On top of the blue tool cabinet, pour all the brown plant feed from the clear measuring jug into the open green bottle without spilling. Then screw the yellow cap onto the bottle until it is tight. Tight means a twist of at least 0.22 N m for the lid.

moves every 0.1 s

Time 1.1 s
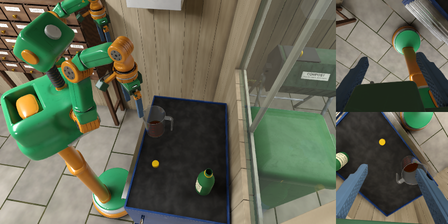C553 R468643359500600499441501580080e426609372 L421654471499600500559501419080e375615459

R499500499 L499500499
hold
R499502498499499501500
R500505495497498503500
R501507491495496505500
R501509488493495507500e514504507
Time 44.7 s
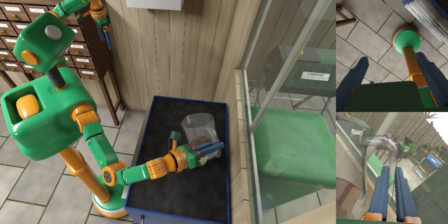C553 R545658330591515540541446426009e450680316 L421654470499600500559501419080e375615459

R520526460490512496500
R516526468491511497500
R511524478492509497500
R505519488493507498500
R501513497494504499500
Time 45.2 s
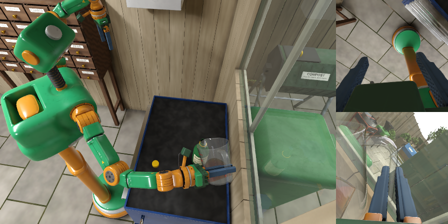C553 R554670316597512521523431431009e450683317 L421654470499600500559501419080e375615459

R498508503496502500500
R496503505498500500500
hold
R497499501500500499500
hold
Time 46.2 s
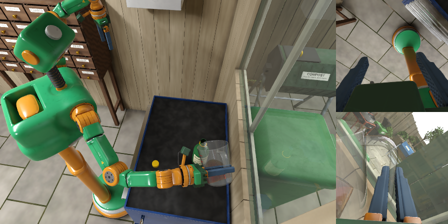C553 R554673317598512519521428434009e449685318 L421654470499600500559501419080e375615459

hold
R497498501
hold
hold
R496495503498500499500
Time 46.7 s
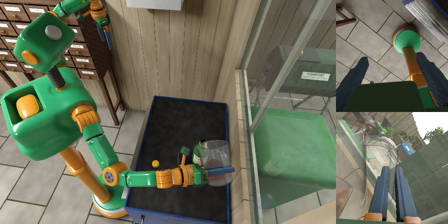C553 R553673317598512519521428434009e449685318 L421654470499600500559501419080e375615459

R495491505495500498500
R495491507493500498500
R496492508493500497500
R496492508493499497500
R495493509493499498500
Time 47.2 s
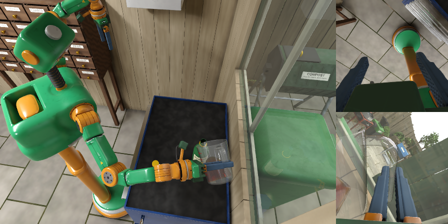C553 R552669320598510517518419444009e448685317 L421654470499600500559501419080e375615459

R495494509493500498500
R495495510493500497500
R495494510492499497500
R495493509493499498500
R495492508493500498500
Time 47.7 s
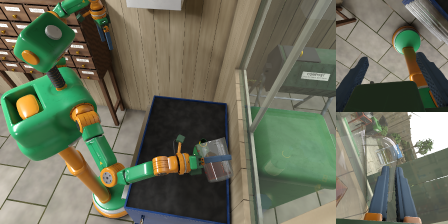C553 R551666325598508516515411457009e447686317 L421654470499600500559501419080e375615459

R495492508494500498500
R495493508495500498500
R496493507495500498500
R496494506496499498500
R496495505497499499500
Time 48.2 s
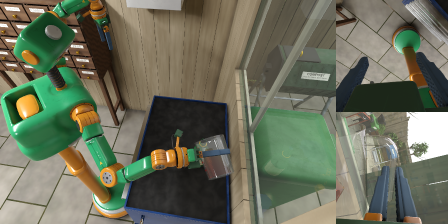C553 R550663328599507516512406467009e447686316 L421654470499600500559501419080e375615459

R497496503498500499500
R497496503498500499500
R497497503498500499500
hold
R497497502499500499500
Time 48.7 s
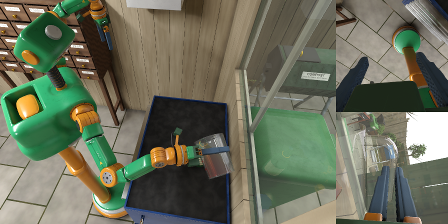C553 R550662330599506515510405470009e447685316 L421654470499600500559501419080e375615459

R497497502
R497497502498500500500
R497497502
R497497503499500499500
R497497503499500498500
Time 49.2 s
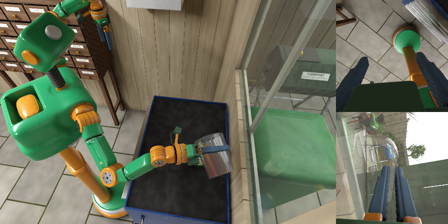C553 R549661331599506515510404473009e447685316 L421654470499600500559501419080e375615459

R497497503498500499500
hold
R497497502499500499500
R497497502499500499500
R497497503498500500500
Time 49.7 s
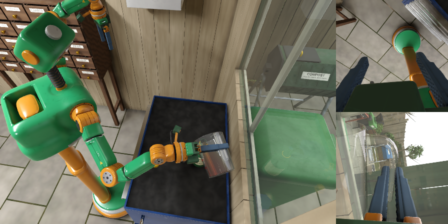C553 R549661332599505515509403475009e447685317 L421654470499600500559501419080e375615459

R497497503498500499500
R497497503
R496497503499500499500
R496497502498500500500
R497498502498500500500
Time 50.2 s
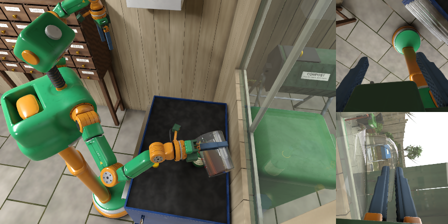C553 R548660333599505514508403479009e447685317 L421654470499600500559501419080e375615459

R497497503498500499500
R497497503
R497498503499499499500
R497497503498499499500
R497497503498500499500
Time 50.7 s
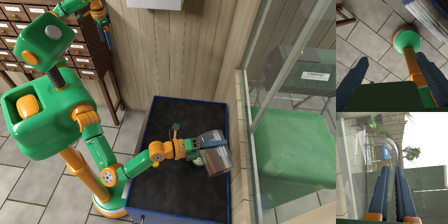C553 R548659334599504515507402482009e447685316 L421654470499600500559501419080e375615459

R497497503498500499500
R497497503498500499500
R497497503498500499500
R497497503498500500500
R497497504498500500500
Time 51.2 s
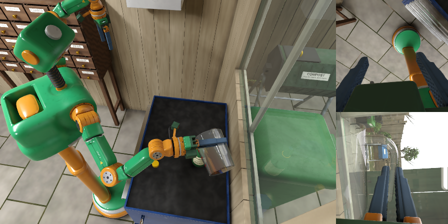C553 R548658336599503515506401485009e447685316 L421654470499600500559501419080e375615459

R497497504498500499500
R497497503497500498500
R496497503
R496497504498500499500
R497496505497500499500
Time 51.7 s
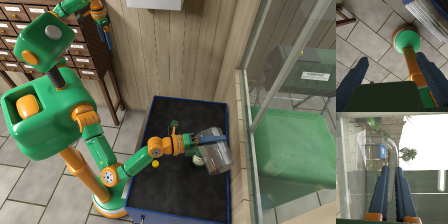C553 R547657337599502514504401490009e447685317 L421654470499600500559501419080e375615459

R497497505497500499500
R496497504497500499500
R496497505497500499500
R496497505497499499500
R497497505497499499500
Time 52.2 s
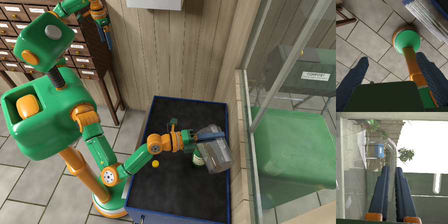C553 R546656340599502514503400495009e448685317 L421654470499600500559501419080e375615459

R497497505497500499500
R496497505497500499500
R496496505496500498500
R496496506495500498500
R495497508495500499500
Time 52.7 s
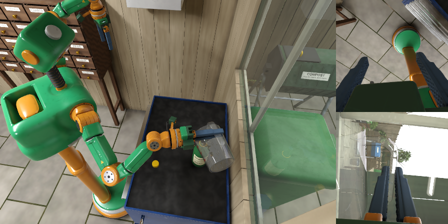C553 R545655343599500514500400503009e448684317 L421654470499600500559501419080e375615459

R495497509495500498500
R495496510494500498500
R495496510494499498500
R496497507495499498500
R497498505497500499500
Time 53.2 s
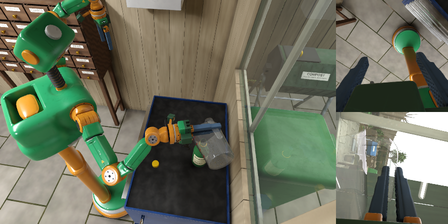C553 R544654347599499514497401512009e448684317 L421654471499600500559501419080e375615459

hold
hold
hold
hold
hold
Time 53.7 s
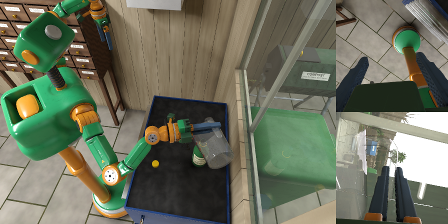C553 R544653348599499514497401514009e449683317 L421654470499600500559501419080e375615459

R497499500499500499500
R498499500
R499499497502500501500
R500499493506500502500
R502500486510500502500e498498498
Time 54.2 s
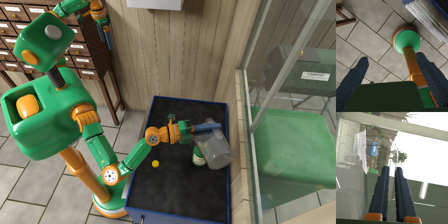C553 R544654346599500514498401510009e449683317 L421654471499600500559501419080e375615459

R504501480514501503500
R505503476516501505500
R506504474517501505500
R506505473517500505500
R506506471517501505500
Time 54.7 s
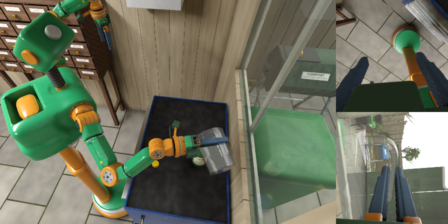C553 R548656335599504515506402483009e448683316 L421654470499600500559501419080e375614459

R506506470517501505500
R506506473517500505500
R503502483516499505500
R498496496515497505500
R491488514515494505500
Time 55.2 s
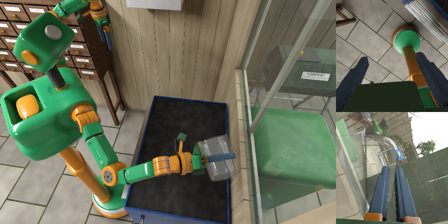C553 R552659322598509519517413454009e450679316 L421654470499600500559501419080e375615459

R486482529514491505500
R484482537513489506500
R483484539513489506500
R482487539513489506500
R481492539513488507500
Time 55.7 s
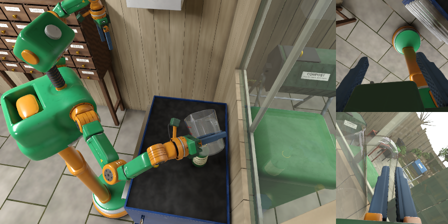C553 R544650340591513540538433436009e451676316 L421654471499600500559501419080e375615459

R480497538512488508500
R479500538512488508500
R479504538512488508500
R478508537511488509500
R478512536511488510500
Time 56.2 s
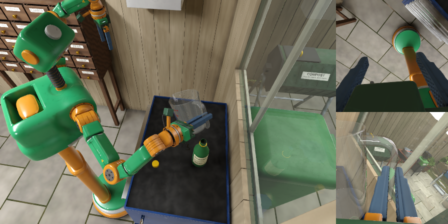C553 R534651360578515561561456434009e451678316 L421654470499600500559501419080e375614459

R477516535510488510500e496507500
R477521534510488511500
R477525533510488512500
R477528532509488512500
R476532531508488512500
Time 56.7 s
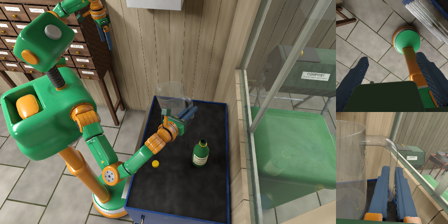C553 R523664378559516579580482443009e449685317 L421654470499600500559501419080e375614459

R476536530508489512500
R477539529506489511500
R478543527504488508500
R480546524503489505500
R482547522501490503500
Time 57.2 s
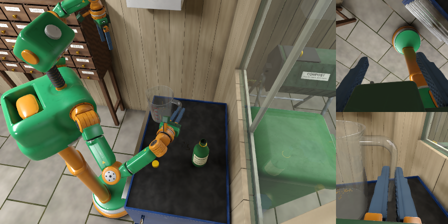C553 R512686393540515591592501460009e444696323 L421654470499600500559501419080e375614459

R483547521500490502500
R484548519500490501500
R486549517499491500500
R488546514499493500500
R489542512499494501500
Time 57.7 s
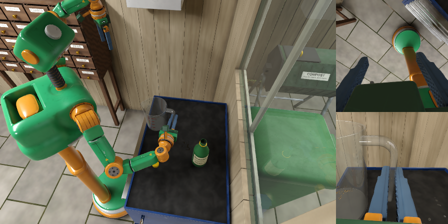C553 R505713403523515596597502476009e441705332 L421654471499600500559501419080e375614459

R491534509499496501500
R494527505499497501500
R497520502
R499514500
R499509499
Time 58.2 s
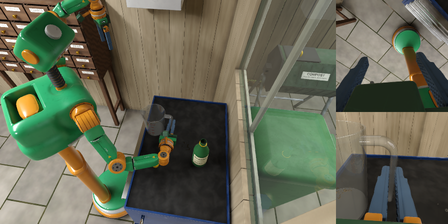C553 R503726405518516597598502481009e442708338 L421654471499600500559501419080e375614459

R498506500
hold
hold
hold
hold
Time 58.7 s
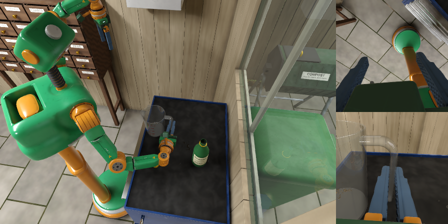C553 R503729405518516597598502481009e442708338 L421654471499600500559501419080e375614459

hold
R499499499
hold
hold
hold
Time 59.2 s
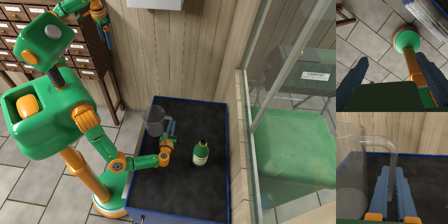C553 R503729405518516597598502481009e442708338 L421654470499600500559501419080e375614459

R499500500
R499501500501500500527
hold
hold
hold
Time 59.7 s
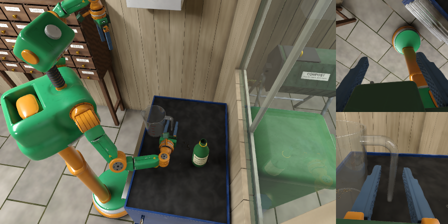C553 R503729405518515597598503481036e443708339 L421654470499600500559501419080e375614459

R498499499
R497498495
R496497489
R494496480
R493495472499500500500
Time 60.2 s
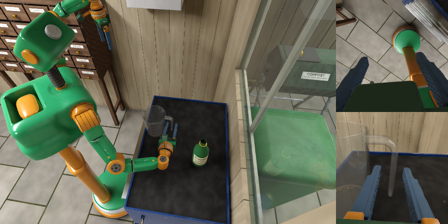C553 R502728400518515597598503481036e441707336 L421654471499600500559501419080e375614459

R490496467498500500500
R487499463496500501500
R484503460492500501500
R481506459488501502500
R479508457486501503500
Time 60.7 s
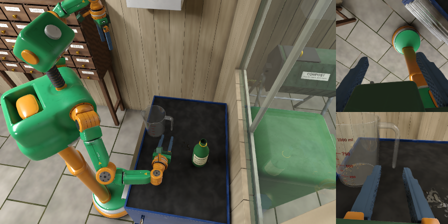C553 R496728381519525595598502480036e433701323 L421654470499600500559501419080e375615459

R477509456485500503520
R477508455485500502500
R478507455486501502500
R479507455486501503500
R479507456486501503500
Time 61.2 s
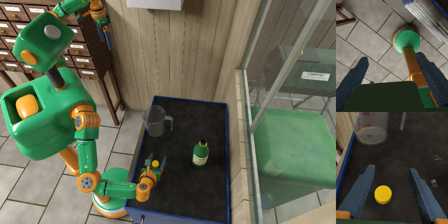C553 R485732357519550584597501477056e423692313 L421654470499600500559501419080e376615459

R483509466488500502500
R488511479491500502500
R494511493
R498509502498500501500
R499505503
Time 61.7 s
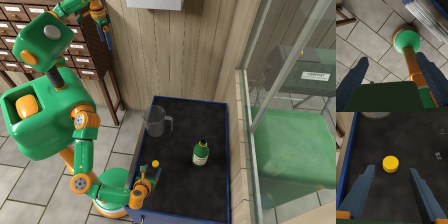C553 R480737344518563575597501476056e420689311 L421654470499600500559501419080e376615459

R499501502499500500500
hold
hold
R499503503
R499506507
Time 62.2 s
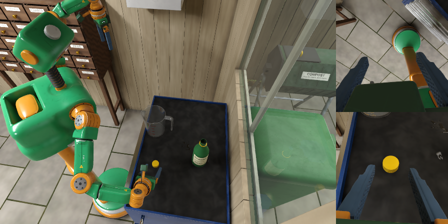C553 R480738345518564575597500476056e420689311 L421654470499600500559501419080e376615459

R500509511
R501511513499500499500
R501510513
R501508511
R500506507
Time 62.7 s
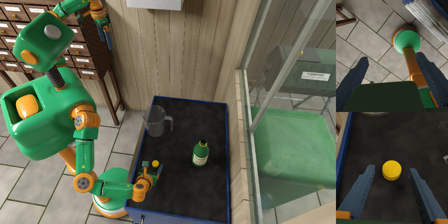C553 R481743351518564574597500476056e421692313 L421654470499600500559501419080e376615459

R500504505
hold
hold
R498500500500500500460
R498500500500500500460
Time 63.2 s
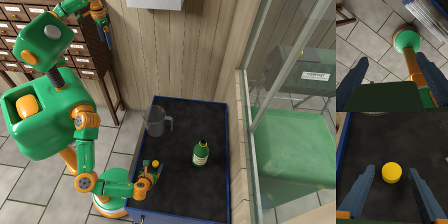C553 R481745353518564574597499476056e421692313 L421654470499600500559501419080e376615459

R499500500500500500460
R499499500500500500490
R499499501500500500490
R499500501500500500490
R498500500e499504502
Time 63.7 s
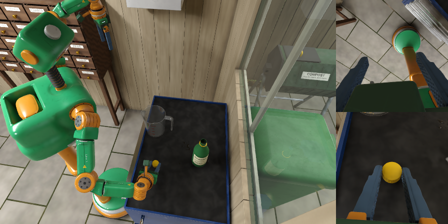C553 R481745353518564574597500476032e421693313 L421654470499600500559501419080e376615459

hold
hold
hold
hold
R499494501
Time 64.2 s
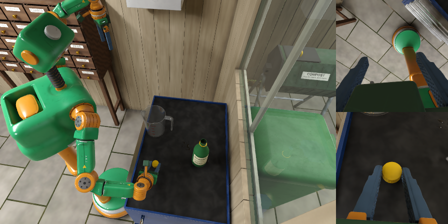C553 R481745353518564574597500476032e421693314 L421654470499600500559501419080e376615459

R501486501500501500500
R506476502500503500500
R511467503500505500500
R518460505501508499500e503493496
R523457506501510499500e507497499
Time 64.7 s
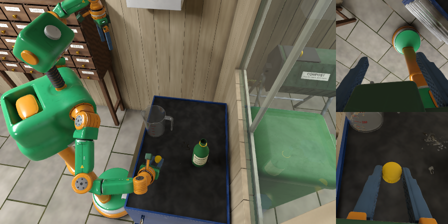C553 R487731354524565572595500469032e421689311 L421654470499600500559501419080e376615459

R526456505501512500500e511495498
R528456504501513500500
R529457504501513499500
R530459504501514499500e521490498
R532460502501515499500e525492501
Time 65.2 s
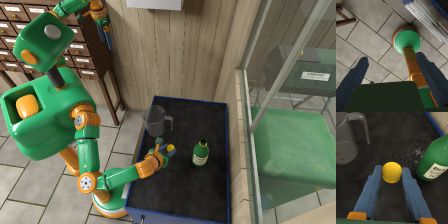C553 R502708356540565565585500448032e430684309 L421654470499600500559501419080e376615459

R534461501500516499500
R534466500500517499500
R534471499500517499500
R535480499500515499500
R535488500500513499500
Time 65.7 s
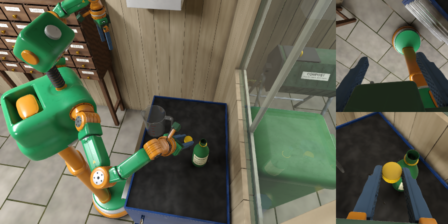C553 R519692357555565552569500427032e444674311 L421654470499600500559501419080e375615459

R534497501500511498500
R531503501500509498500
R524503501500507499500
R515502500500505499500
R506501499
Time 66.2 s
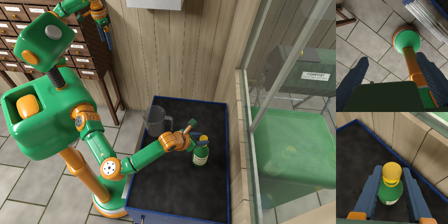C553 R536692358563565543556500417032e452667314 L421654470499600500559501419080e375615459

hold
hold
hold
hold
hold
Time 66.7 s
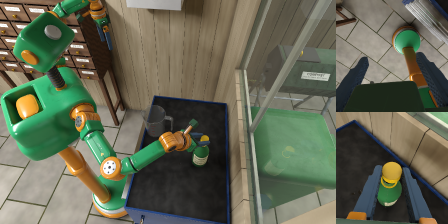C553 R537692357564564542555499417032e452667314 L421654470499600500559501419080e375615459

R499500501
R499500502
hold
hold
hold
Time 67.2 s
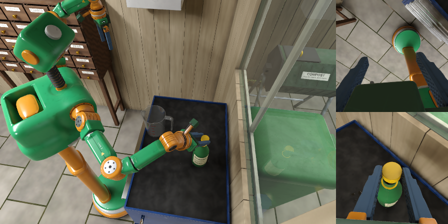C553 R537692358564564542555499417032e453666314 L421654470499600500559501419080e375615459

R497500500
R496501500
R496502500
R496503500
R497504500
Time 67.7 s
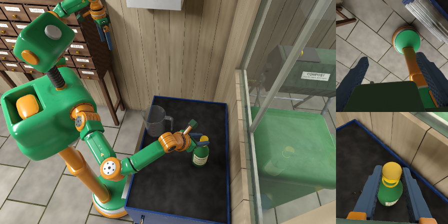C553 R536693358564564542555499417032e452667314 L421654470499600500559501419080e375615459

R498504500
R498504500
R498504500
R498504500
R498504500
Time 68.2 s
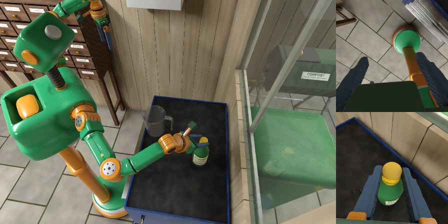C553 R536696358564564542555499417032e451668313 L421654470499600500559501419080e375615459

R498504500
R498504500
R498503500
R498504500
R499499500
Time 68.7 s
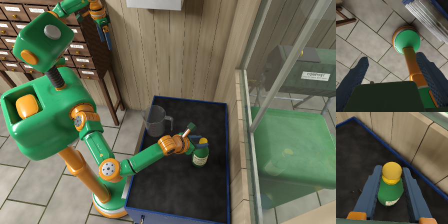C553 R536697357565564542555499417032e451668313 L420654471499600500559501419080e375615459

hold
hold
hold
hold
hold
